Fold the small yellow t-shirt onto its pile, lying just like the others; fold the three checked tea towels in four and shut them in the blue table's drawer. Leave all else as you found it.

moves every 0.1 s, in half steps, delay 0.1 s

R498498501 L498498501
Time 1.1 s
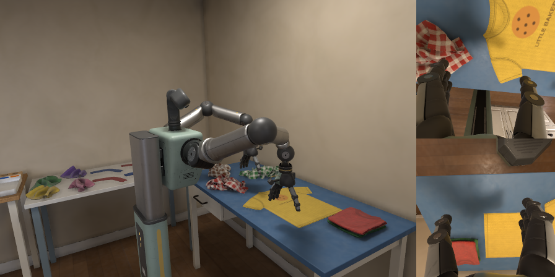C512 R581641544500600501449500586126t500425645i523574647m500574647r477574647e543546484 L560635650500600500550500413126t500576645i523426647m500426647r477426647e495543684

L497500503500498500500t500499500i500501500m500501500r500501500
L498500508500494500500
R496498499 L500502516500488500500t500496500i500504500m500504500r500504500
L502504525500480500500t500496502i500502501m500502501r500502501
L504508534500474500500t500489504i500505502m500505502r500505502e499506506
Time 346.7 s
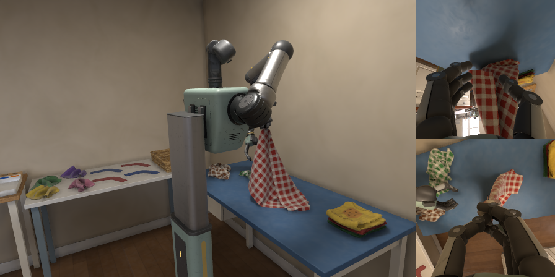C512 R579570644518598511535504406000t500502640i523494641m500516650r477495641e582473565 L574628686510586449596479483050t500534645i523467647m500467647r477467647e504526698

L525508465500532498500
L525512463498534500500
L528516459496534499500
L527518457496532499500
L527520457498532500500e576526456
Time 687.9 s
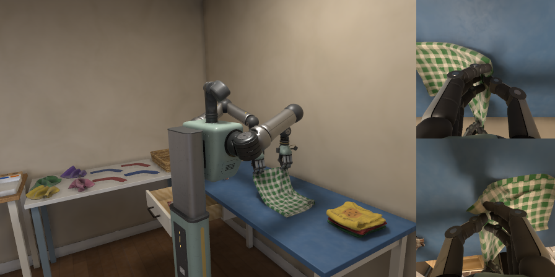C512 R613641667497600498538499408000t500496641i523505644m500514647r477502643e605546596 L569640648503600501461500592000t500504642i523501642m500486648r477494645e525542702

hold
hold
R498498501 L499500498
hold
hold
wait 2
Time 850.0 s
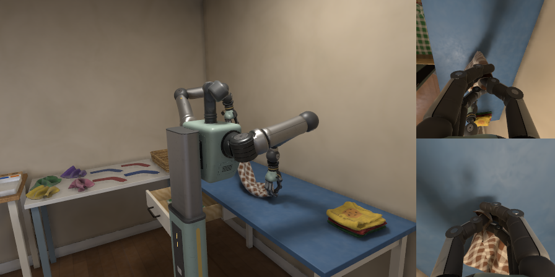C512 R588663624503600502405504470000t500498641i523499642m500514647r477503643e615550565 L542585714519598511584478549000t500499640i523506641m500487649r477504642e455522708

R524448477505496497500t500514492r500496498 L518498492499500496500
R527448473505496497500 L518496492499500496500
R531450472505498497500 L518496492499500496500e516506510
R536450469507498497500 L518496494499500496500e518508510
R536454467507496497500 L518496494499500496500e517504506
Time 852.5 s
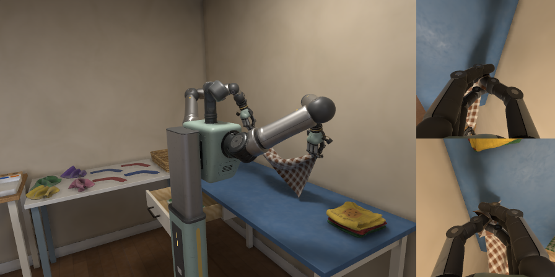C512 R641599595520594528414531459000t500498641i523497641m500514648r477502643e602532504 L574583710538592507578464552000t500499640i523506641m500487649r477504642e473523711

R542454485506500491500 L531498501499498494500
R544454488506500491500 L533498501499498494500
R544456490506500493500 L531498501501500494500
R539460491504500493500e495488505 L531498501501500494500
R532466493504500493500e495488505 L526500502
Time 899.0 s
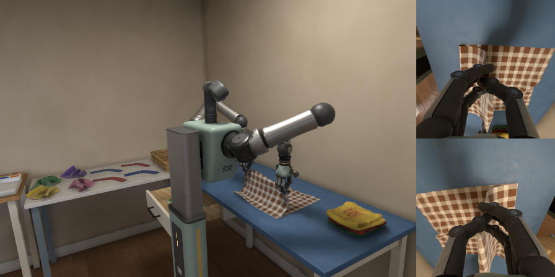C512 R598650597506600508415509448000t500502641i523496641m500516649r477497642e615542530 L558643667509600501589492545000t500498640i523506641m500487649r477504643e506535712

R531518518504500491500 L534522522507500489500
R531518518504500491500 L536522523506500491500
R531516518506500491500 L536522523504500491500
R533516518506502491500 L536522523505500489500e512538511
R532516520507502489500m500478491 L536522523507500489500e512536511
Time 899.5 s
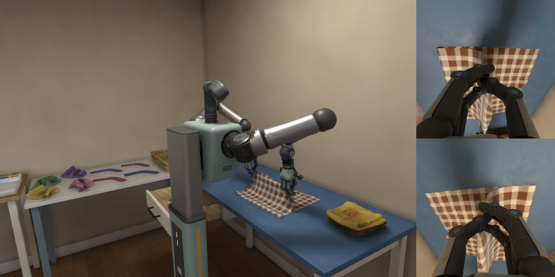C512 R607655602514598513416518449000t500502641i523496641m500516649r477497642e617547532 L569649673517598506588482544000t500498640i523506641m500487649r477504643e510541713

R530516519507500489500 L534522522506498491500e516528504
R531516518504500491500 L536522523506498491500e516522502
R533516518504500493500 L536522523504500493500
R532518520503500495500e509526506 L536522523504500493500e513530505
R532518520503500495500e510538500 L536522523504500493500e510540509
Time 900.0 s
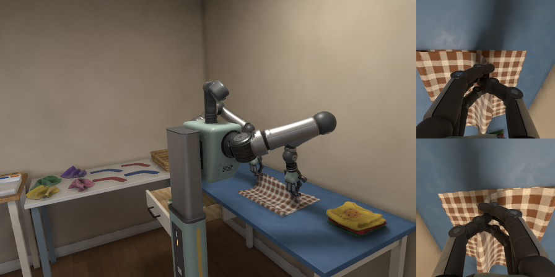C512 R616660608521596517417526450000t500502641i523496641m500516649r477498642e619552535 L579656680524596511586474543000t500498640i523506641m500487649r477504643e514548714

R533516518504500493500 L536522523504500493500e511540507
R533516518504500493500 L536522523503500495500e515526499
R532516520503500495500 L536520523503500495500
R529514517503502495500 L532518520503500495500
R525510514503502495500 L525516518503498495500
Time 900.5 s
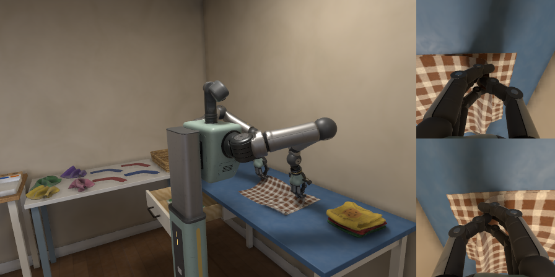C512 R625664614526595519419532452000t500502641i523496641m500516649r477498643e620557537 L590662686529595514585468542000t500498640i523506641m500487649r477504643e518555714

R517508508503500497500 L518510512503498495500
R509504504 L511504507
R504500501 L503502503
hold
hold
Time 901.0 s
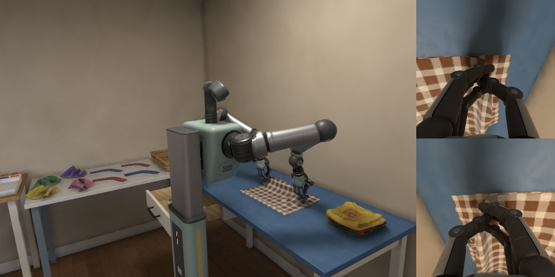C512 R628666615527594521419534452000t500502641i523496641m500516649r477498643e621559538 L593664688530594515584466542000t500498640i523506641m500487649r477504643e519556714

hold
R500500500 L500500500
R503500503 L505502503500500498500
R511502507500500498500 L511506507501498496500
R516506510 L518510510503498495500
R520508511 L524514512503496495500
R523510514498500500500 L526516512503496495500
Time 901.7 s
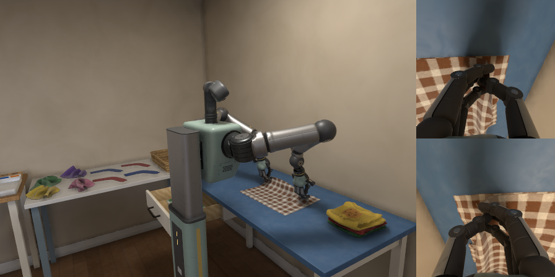C512 R631667617528594521419534452000t500502641i523496641m500516649r477498643e621560540 L596666690533593517583463543000t500498640i523506641m500487649r477504643e521559713

R525512514 L525518514504496493500
R523514514 L525518516504496493500
R523514514498500500500 L525518516504496493500
R523514514498500501500 L525516514504498493500
R520514513 L522516513503500495500
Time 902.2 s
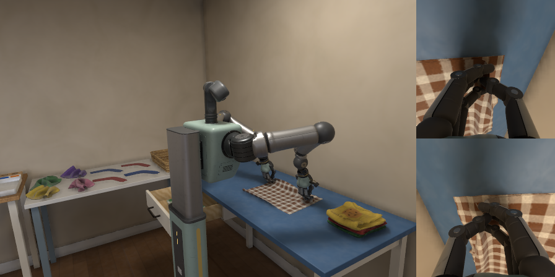C512 R638671621528594519419533451000t500502641i523496641m500516649r477498643e621563545 L604671694537590521579457544000t500498640i523506641m500487649r477504643e524564711

R518514510500500502500 L516514512503500495500
R511510507499500504500 L510508509503500495500e501524502
R505504503 L505506505e497526505
R502500500 L501502502t500488493
hold
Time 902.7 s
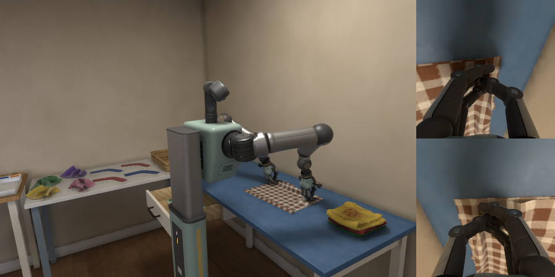C512 R642674624525595518419531451000t500502641i523496641m500516649r477498643e621565548 L608674696540589523577454543000t500498640i523506641m500487649r477504643e525568712

hold
hold
R502500500498500501500t500512492m500479492r500498499 L500500502t500489493m500521491
R503498503497500503500t500505497i500504502m500483494r500502501 L501500502t500496498i500496503m500516494r500498501
R505498503497500503500t500492502i500512504m500492496r500510503 L503500503500500502500t500509503i500487505m500507497r500489503
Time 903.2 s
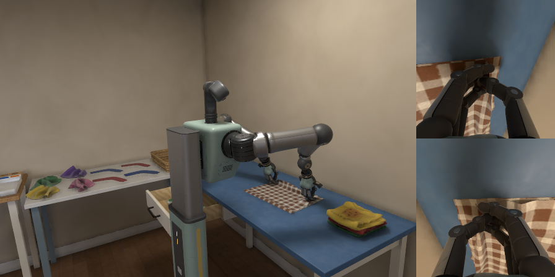C512 R643674624524596517418529450000t500502641i523497642m500516649r477498643e621565549 L608674696540589523577454543000t500498640i523505642m500487649r477504643e525568712

R503498503497500503500t500489504i500511505m500492498r500510504 L503498503t500511505i500488505r500490504
R503498503497500503500t500484504i500511503m500495497r500512503 L503498503t500516505i500487503m500503497r500487503
R503498503497500503500t500487504i500505502m500494498r500505502 L504498501498500501500t500512505i500495502m500505497r500494502
R503498503499500504500t500488503i500506501m500500499r500506501 L502498500t500513503i500492501m500501497r500494500
R503498503499500506500t500496501i500503501r500502500 L502498500m500502498r500498500
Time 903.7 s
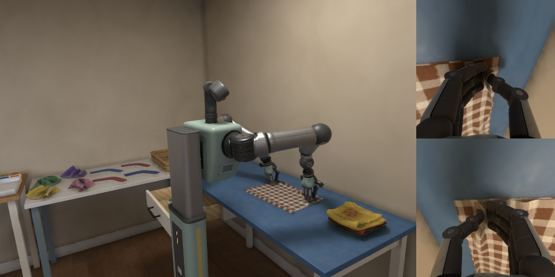C512 R644674625520597515417525450006t500486645i523510646m500510646r477510647e621565551 L609674697539590522578456544006t500513645i523493646m500490646r477490647e525568711

R503496503497500505500t500497500i500505500m500506500r500505500 L502498500500500502500i500489501m500497499r500495500
R503496503497500503500t500501499i500502500m500503500r500502500 L504498501t500499499i500492501m500498500r500498500
R505498503497500503500t500497499i500504500m500505500r500504500 L503498503t500500499i500490501m500494501r500495500
R503498503497500503500t500499500i500502500m500501500r500501500 L501498502498500501500t500499499r500498500
R503498503497500503500t500496500i500505500m500504500r500504500 L501498502t500503499i500491500m500493500r500495500
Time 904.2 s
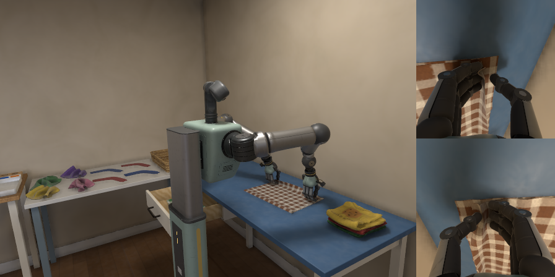C512 R646674626516598512416520449014t500483645i523515647m500515646r477515647e620565554 L611674698537590521579457544015t500517645i523483646m500485646r477485647e526568711

R503498503497500505500t500499500i500502500m500502500r500502500 L501498502500500502500t500501500i500494501m500496500r500498500
R503498503t500495500i500504500m500505500r500505500 L501500502500500502500t500504500i500492501m500493500r500495500
R503498503499500504500t500499500i500501500m500501500r500501500 L501500502r500497500
R503498503497500503500t500496500i500504500m500504500r500504500 L501500502500500502500t500506500i500491501m500492500r500495500
R503498503497500503500t500493500i500507500m500506500r500507500 L501500502t500508500i500487501m500490500r500493500
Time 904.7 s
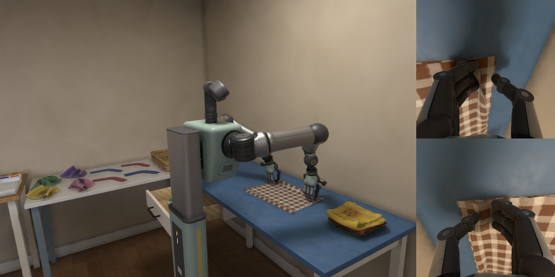C512 R647674627512599509416515449022t500479645i523520647m500519646r477519647e620566557 L612674699536591520580459545029t500522645i523477646m500476646r477479647e527568710

Rt500490500i500510500m500510500r500510500 Lt500510500i500484500m500487500r500490500
R498498500500500502500t500490500i500509500m500510500r500509500 Lt500508500i500484500m500488500
Rr500506500 Li500485501
hold
Rm500501500
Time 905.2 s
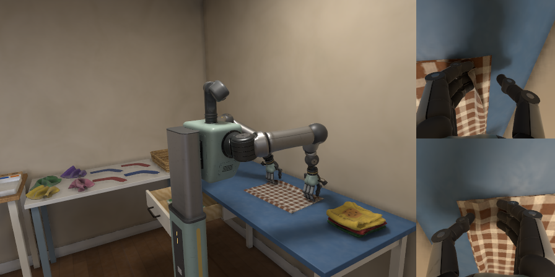C512 R647674627511599509415514449043t500469645i523529647m500530647r477529647e620566558 L612673699536591520579459545046t500531645i523468645m500467646r477471647e527568710

R500498500 Lm500496501
Li500491502m500497501
R498496500i500501500r500501500 L494504499498500501500t500501500r500499500
R500488500e498492510 L496498499i500491503m500497502
R500478500t500498500i500502500m500502500r500502500 L498486500497500503500t500502500i500490503m500496502r500498500
R500464500 L500468500494500509500i500491502m500498501r500498500
